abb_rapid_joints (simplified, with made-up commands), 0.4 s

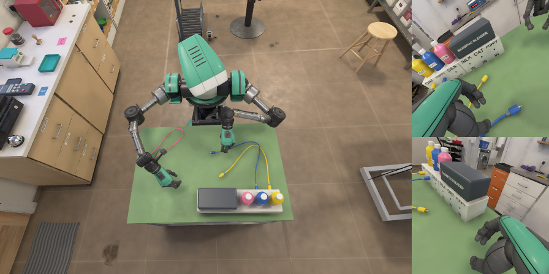R joints 114 49 -82 76 112 -60 3, 678 -160 77, -15 38 -91, 88 47 5, 28, tips 15 25 124, 23 68 125, 7 69 125, -10 40 66, -21 39 60. L joints 97 46 -54 132 60 -105 78, 493 99 85, 5 -11 -99, -99 -10 -4, 28, tips 15 -25 124, 23 -68 125, 6 -69 125, -10 -40 66, -21 -39 59. Torso joints 90. Base. Camera 944 59 1120, -45 -5 -89, 0 100 -6
T_ROB_R: MoveAbsJ [114.2,48.6,-81.9,76.4,112.1,-60.4,3.5], v10, fine, tool0;
T_ROB_R: g_MoveTo 28.4;
T_ROB_R: Set_thumb [14.9,25.0,124.5];
T_ROB_R: Set_index [23.5,68.1,125.3];
T_ROB_R: Set_middle [6.7,68.7,125.5];
T_ROB_R: Set_ring [-9.7,40.0,66.0];
T_ROB_R: Set_little [-20.9,38.7,59.8];
T_ROB_L: MoveAbsJ [96.6,46.1,-53.8,132.4,59.9,-105.3,78.3], v10, fine, tool0;
T_ROB_L: g_MoveTo 28.3;
T_ROB_L: Set_thumb [14.9,-25.0,124.3];
T_ROB_L: Set_index [23.4,-67.9,125.1];
T_ROB_L: Set_middle [6.0,-68.5,125.3];
T_ROB_L: Set_ring [-9.9,-40.1,65.8];
T_ROB_L: Set_little [-21.4,-39.0,59.3];
Set_torso [90.1];
Set_base [0.0,0.0,0.0];

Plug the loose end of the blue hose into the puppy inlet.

T_ROB_R: MoveAbsJ [114.2,48.6,-81.9,76.4,112.1,-60.5,3.5], v10, fine, tool0;
T_ROB_R: Set_thumb [15.0,24.6,124.3];
T_ROB_R: Set_index [23.4,68.3,125.4];
T_ROB_R: Set_middle [6.6,68.4,125.5];
T_ROB_R: Set_ring [-9.7,40.0,65.9];
T_ROB_R: Set_little [-20.7,38.7,59.8];
T_ROB_L: MoveAbsJ [94.2,45.1,-56.7,133.0,55.7,-103.8,79.9], v80, fine, tool0;
T_ROB_L: Set_thumb [15.2,-25.0,124.1];
T_ROB_L: Set_index [23.5,-68.1,125.1];
T_ROB_L: Set_middle [6.1,-68.2,125.2];
T_ROB_L: Set_ring [-10.3,-40.1,65.8];
T_ROB_L: Set_little [-21.0,-38.9,59.8];
Set_base [0.0,-0.1,0.0];
